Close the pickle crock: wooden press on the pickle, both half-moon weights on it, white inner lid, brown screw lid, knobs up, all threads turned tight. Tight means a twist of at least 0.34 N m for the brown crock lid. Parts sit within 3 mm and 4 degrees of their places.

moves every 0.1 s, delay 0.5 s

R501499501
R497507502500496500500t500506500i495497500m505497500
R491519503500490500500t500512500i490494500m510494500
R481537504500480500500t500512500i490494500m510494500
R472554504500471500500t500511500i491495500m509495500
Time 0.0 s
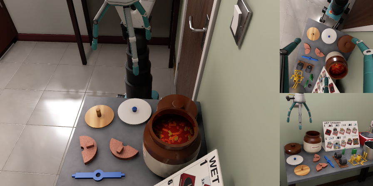C547 R489594380500600500598500479175t500404700i583548700m417548700e418502431

R465566506500464500500t500511500i490495500m510495500
R462573507500460500500t500511500i490495500m510495500
R461576507500459500500t500511500i491495500m509495500
R461577508499459501500t500511500i491494500m509494500e465544487
R462577508499459501500t500511500i491494500m509494500e465548488
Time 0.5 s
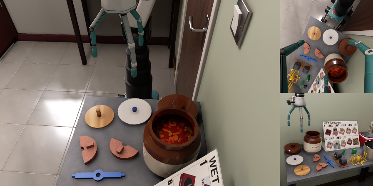C547 R484604381500600500600500497151t500418700i571541700m429541700e412506429

R463576508499459501500t500511500i490494500m510494500e463556489
R468568507500464500500t500511500i490495500m510494500
R475557505500473500500t500511500i490494500m510494500e473548494
R484538503500483500500t500512500i490494500m510494500e481536497
R492521503t500512500i490494500m510494500
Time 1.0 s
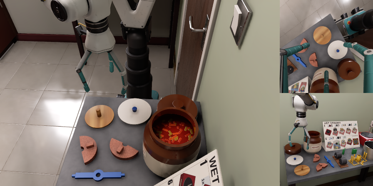C547 R466637383500600500583500556112t500439700i554531700m446531700e398524422

Rt500512500i490494500m510494500
Rt500512500i489494500m511494500
Rt500512500i489494500m511494500
Rt500511500i489494500m511494500
Rt500506500i495497500m505497500
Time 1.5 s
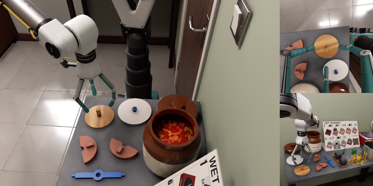C547 R458656384501600500562499578074t500458700i539522700m462522700e388541419

Rt500503500i495497500m505497500
R502498501t500507498i491495498m509495498
Rt500501500i498499500m502499500
hold
R502498501
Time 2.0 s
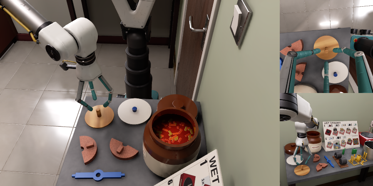C547 R457656384500600500562500578042t500474700i524514700m476514700e387542419

hold
Rt500499500
hold
R501501500t500503500i497498500m503499500
R500511500t500506498i494497498m506497498
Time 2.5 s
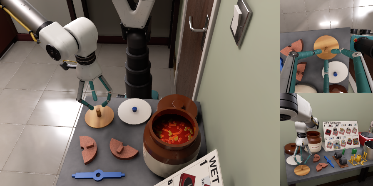C547 R458656384500600500562500578037t500475700i522513700m478512700e387541419

R499521501500499501500t500503500i498499500m502499500
R499527501e498522493
R500527500t500501501i499499501m501499501e495526494
R501519501t500505500i496497500m504497500e493523497
R501511501t500505500i495497500
R501504501t500505500i495497500m505497500
Rt500505500i496498500m504498500
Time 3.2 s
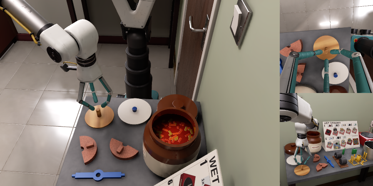C547 R457661384500600500562500579030t500479699i519511699m481511699e388545418

Rt500505500i495498500m504498500
Rt500505500i495498500m505498500
Rt500501499i498499499m502499499
Rt500505498i493496497m507496497
R501491501t500509496i488493494m512493494
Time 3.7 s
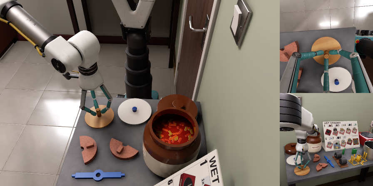C547 R457667384500600500561500579016t500486700i512507700m487507700e387550416

R501478500t500510497i488493495m512493495
R504458498499495500500
R509440496500487500500
R518429490500480500500
R528425483500476500500e515470501
R539429476500474500500
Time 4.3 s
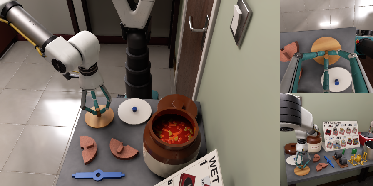C547 R457666384500600500561500579011t500489699i510506699m489506699e387549417

R548435470500474500500
R555444466500474500500
R560451462500474500500
R564458459500474500500
R567464458500474500500
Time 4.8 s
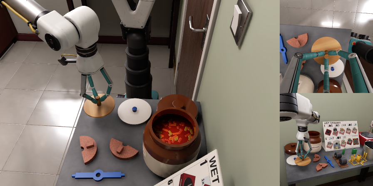C547 R463642380500600500543500590011t500489699i510506699m489506699e390538419

R569470456500474500500
R570477455499474500500
R570485455499474500500
R570493455499474500500
R561502461499478499500
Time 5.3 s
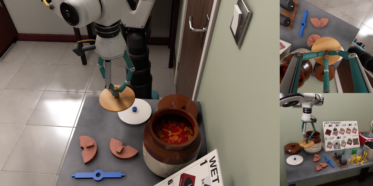C547 R485621366500600500509500600011t500489699i510506699m489506699e412535409

R547512471499483499500
R529514482499489499500
R514510491
hold
R501500500498500500500
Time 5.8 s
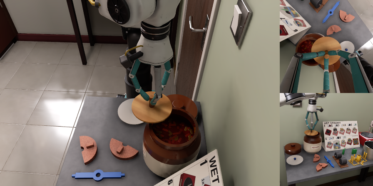C547 R513614348499600501473499596011t500489699i510506699m489506699e445542401

hold
hold
hold
R501508500
R501518500499500501500
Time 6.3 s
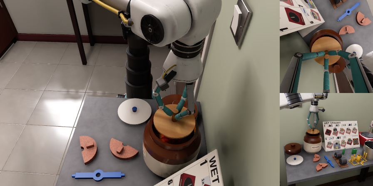C547 R523618341500600501461499592011t500489699i510506699m489506699e455547400

R501528501
R501532501
R501534501
R500532501500500500500
R500527501
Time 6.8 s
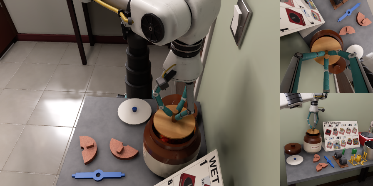C547 R523620341500600499461501592011t500489699i510506699m489506699e454547400

R501519501t500506498i491494497m509495497e502509498
R501512501t500502499i497498499m503498499
Rt500499500i501500500m499500500
R501502502t500499500i501501500m499501500
Rt500498500i501501500m498501500
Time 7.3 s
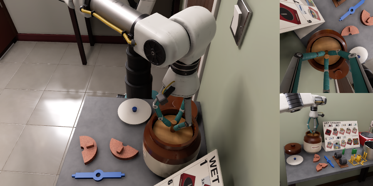C547 R523632341499600499461501592011t500489699i510506699m489506699e454553398

Rt500498500i502501500m498501500
Rt500494500i504503500m496503500
Ri504502500m497502500
Rt500496500
Rm499500500
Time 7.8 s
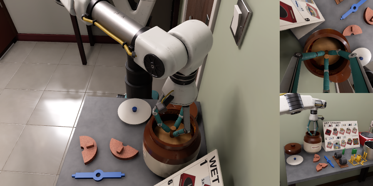C547 R523636341499600499461501592015t500487699i512507700m488507699e454554398

R500492501m499500500
R500478501
R492464502500496499500
R478453504501489498500
R457459505501482497500t500494500i505503500m495503500
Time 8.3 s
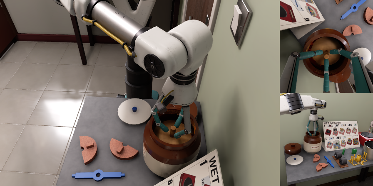C547 R523636341499600499461501592026t500481699i516509700m484510699e454554398

R437478508502477496500
R424499509502474495500
R418516510501472494500i502501500
R418526510501472494500
R420534510500472494500e423523516
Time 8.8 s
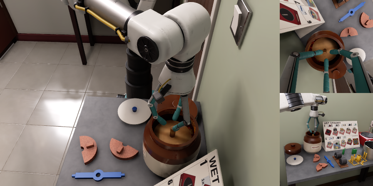C547 R517624342501600499453501588029t500479699i517510700m482510699e447548399

R423540510500472494500
R427546509500471494500
R433551508499471494500
R439557507498472494500
R451557507498476494500
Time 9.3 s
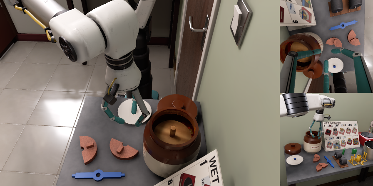C547 R486629344509600502424505565038t500474699i522513700m478512699e414551403

R466551505498481496500
R481538503499488497500
R492522501499493499500
R498509501
hold
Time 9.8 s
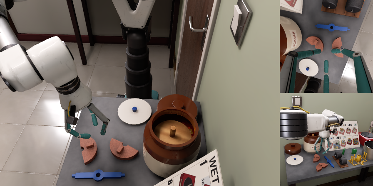C547 R459650347516599505406514531038t500474699i522513700m478512699e391565411

hold
hold
R502507500t500502500i499499500m501499500
R502516500t500504499i494497498m506497498
R502522501t500501500i499499500m501500500
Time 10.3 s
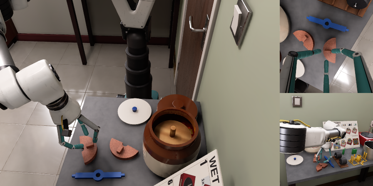C547 R454660348518598506403516520038t500474699i522513700m478512699e388572413

R502522501t500503499i495498499m504498499
R502516501t500500501i500500501m500500501
R502510501t500503501i497498501m503498501
Rt500503501i497498501m503498501
Rt500505500i496497500m504498500
Rt500506500i495497500m505497500
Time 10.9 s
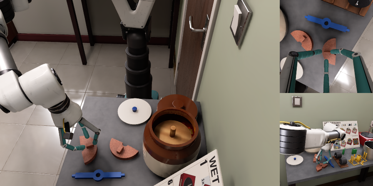C547 R455666348518598507403516520032t500477699i519511699m481511699e389575412

Rt500505500i500500499m505497500
Rt500505500i501501500m501500500
Rt500503499i495498498m505498498
Rt500506497i489494497m509494496
hold
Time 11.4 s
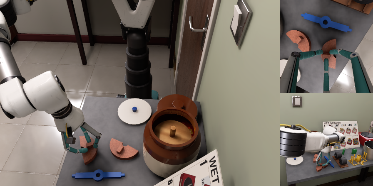C547 R455669347518598506403516520022t500482700i515508700m485509700e389576412

Ri492497497m510494496
Rt500504499i495501499m508494497
R501491501i495502499e500494500
R501479501i495503499
R504460500500502500500
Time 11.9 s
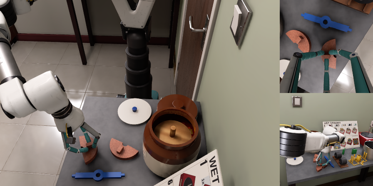C547 R455669348518598506403516520015t500487699i512505699m486508700e389576412

R509441500501505501500
R519427499501507502500
R531423497501509502500t500502500i494501499m509492497
R543426496501510503500
R553433496501510503500t500503499i494497498m510494497e537463484
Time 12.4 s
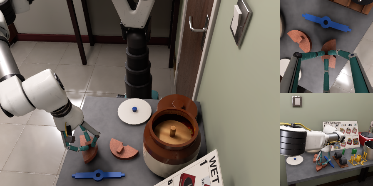C547 R455664348518598506404516521014t500488698i511506699m486509700e389573412

R562440495501510503500e546465480
R569448494500510502500
R574455493500510502500
R577461493500510502500
R580468493500510502500
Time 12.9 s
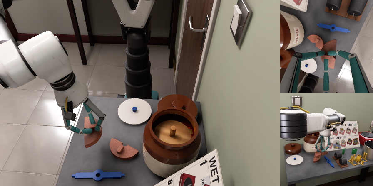C547 R469634346516599505407513533014t500488699i510505699m485508700e396558409

R583474493500510502500
R584482493500510502500
R584490492500509502500
R574500493500508502500i494501498m509493496
R557510495499506501500
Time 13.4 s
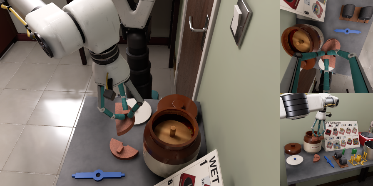C547 R495619343513599504411510545013t500488698i510504698m486509700e421548401

R536513498499505501500
R518510500499503500500
hold
hold
hold
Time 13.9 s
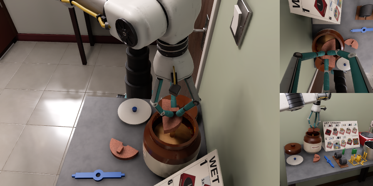C547 R526616340511599504417507555013t500488698i509504698m485508700e453549399

hold
R500498501
hold
R500503500500498499500
R500511500501495499500
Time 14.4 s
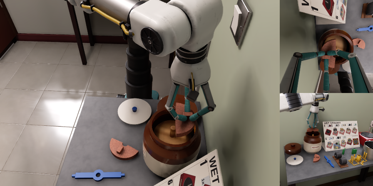C547 R531619340511599503418507557013t500488698i509504698m485508700e457551399

R500520499501495499500
R500526500501496499500
R500530501
R499530501
R499526501
R500520501i495501499m509493496
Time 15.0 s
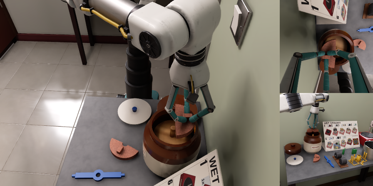C547 R531623340512599504416508554013t500488698i509504698m485508700e457553399

R500513502t500501499i498501499m505496498
R500507502t500500501i500499500m501500500
Rt500499500i501500500m499501500
Rt500498500i501501500m499501500
Rt500498500i502502500m498501500
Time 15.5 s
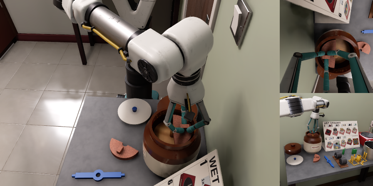C547 R530634339512599505416508553013t500488698i509504698m485508700e456560397

Rt500497500i503502500m498501500
R501500501t500497500i502502500
Ri503503500
R501497501t500498500i503503501m501500499
R500485501t500498501i503503501m501499499
